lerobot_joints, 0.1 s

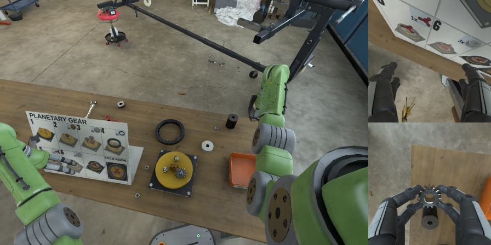R joints 32 26 45 30 136 125 -59, 551 -494 104, 1 -1 -100, -96 29 -1, 30, tips 20 -22 146, 18 23 146, -18 20 145, -18 -20 145. L joints 32 -10 76 46 58 -145 115, 451 431 128, 0 0 -100, 0 -100 0, 126, tips 18 74 147, 18 -74 147, -18 -74 147, -18 74 147. Torso joints 779. Base. Head -13 53. Camera 106 -18 757, 59 -14 -80, -23 -97 0
{"right_j1.pos": 32.2, "right_j2.pos": 26.3, "right_j3.pos": 44.9, "right_j4.pos": 29.7, "right_j5.pos": 136.1, "right_j6.pos": 124.9, "right_j7.pos": -59.0, "right_grip.pos": 24, "right_thumb_x.pos": 19.7, "right_thumb_y.pos": -22.5, "right_thumb_z.pos": 145.6, "right_index_x.pos": 18.4, "right_index_y.pos": 23.2, "right_index_z.pos": 145.6, "right_middle_x.pos": -18.4, "right_middle_y.pos": 20.3, "right_middle_z.pos": 145.0, "right_ring_x.pos": -18.4, "right_ring_y.pos": -20.1, "right_ring_z.pos": 145.2, "left_j1.pos": 32.3, "left_j2.pos": -9.8, "left_j3.pos": 75.6, "left_j4.pos": 45.6, "left_j5.pos": 57.8, "left_j6.pos": -145.0, "left_j7.pos": 115.4, "left_grip.pos": 100, "left_thumb_x.pos": 18.4, "left_thumb_y.pos": 74.0, "left_thumb_z.pos": 146.6, "left_index_x.pos": 18.4, "left_index_y.pos": -74.1, "left_index_z.pos": 146.5, "left_middle_x.pos": -18.4, "left_middle_y.pos": -74.1, "left_middle_z.pos": 146.5, "left_ring_x.pos": -18.4, "left_ring_y.pos": 74.1, "left_ring_z.pos": 146.5, "t1.pos": 778.5, "forward.pos": 0.0, "left.pos": 0.0, "turn_left.pos": 0.0, "pan.pos": -13.2, "tilt.pos": 52.7}

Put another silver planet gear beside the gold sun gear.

{"right_j1.pos": 31.2, "right_j2.pos": 23.3, "right_j3.pos": 49.9, "right_j4.pos": 29.7, "right_j5.pos": 133.4, "right_j6.pos": 128.9, "right_j7.pos": -63.0, "right_grip.pos": 12, "right_thumb_x.pos": 18.4, "right_thumb_y.pos": 3.0, "right_thumb_z.pos": 133.9, "right_index_x.pos": 18.4, "right_index_y.pos": -13.8, "right_index_z.pos": 127.6, "right_middle_x.pos": -18.4, "right_middle_y.pos": -11.5, "right_middle_z.pos": 129.1, "right_ring_x.pos": -18.4, "right_ring_y.pos": 11.7, "right_ring_z.pos": 129.3, "left_j1.pos": 32.3, "left_j2.pos": -9.8, "left_j3.pos": 75.5, "left_j4.pos": 45.7, "left_j5.pos": 57.7, "left_j6.pos": -144.9, "left_j7.pos": 115.4, "left_grip.pos": 100, "left_thumb_x.pos": 18.4, "left_thumb_y.pos": 74.0, "left_thumb_z.pos": 146.6, "left_index_x.pos": 18.4, "left_index_y.pos": -74.1, "left_index_z.pos": 146.5, "left_middle_x.pos": -18.4, "left_middle_y.pos": -74.1, "left_middle_z.pos": 146.5, "left_ring_x.pos": -18.4, "left_ring_y.pos": 74.1, "left_ring_z.pos": 146.5, "t1.pos": 778.6, "forward.pos": 0.1, "left.pos": -0.2, "turn_left.pos": 0.0, "pan.pos": -13.2, "tilt.pos": 52.7}
